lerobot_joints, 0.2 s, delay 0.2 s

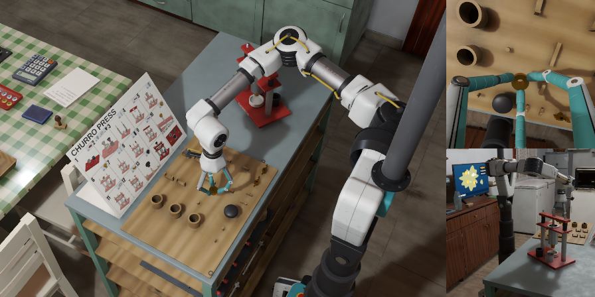R joints 95 25 -111 96 -88 70 -4, 469 -13 77, 0 0 -100, -27 -96 0, 23, tips 0 -19 198, 15 9 199, -16 9 199. Torso joints 459. Base. Camera -22 767 1461, 31 -54 -78, -87 -50 0
{"j1.pos": 94.9, "j2.pos": 25.3, "j3.pos": -111.1, "j4.pos": 96.5, "j5.pos": -88.1, "j6.pos": 70.3, "j7.pos": -4.4, "grip.pos": 13, "thumb_x.pos": 0.0, "thumb_y.pos": -18.6, "thumb_z.pos": 198.4, "index_x.pos": 15.4, "index_y.pos": 8.7, "index_z.pos": 198.7, "middle_x.pos": -15.5, "middle_y.pos": 9.2, "middle_z.pos": 198.8, "t1.pos": 459.3, "forward.pos": 0.0, "left.pos": 0.0, "turn_left.pos": 0.0}

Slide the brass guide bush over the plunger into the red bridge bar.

{"j1.pos": 101.0, "j2.pos": 39.1, "j3.pos": -111.1, "j4.pos": 101.2, "j5.pos": -84.5, "j6.pos": 74.4, "j7.pos": -14.7, "grip.pos": 5, "thumb_x.pos": 0.0, "thumb_y.pos": -3.4, "thumb_z.pos": 193.4, "index_x.pos": -3.1, "index_y.pos": -2.8, "index_z.pos": 191.2, "middle_x.pos": 3.0, "middle_y.pos": -2.3, "middle_z.pos": 191.2, "t1.pos": 460.2, "forward.pos": 0.0, "left.pos": 0.1, "turn_left.pos": 0.0}
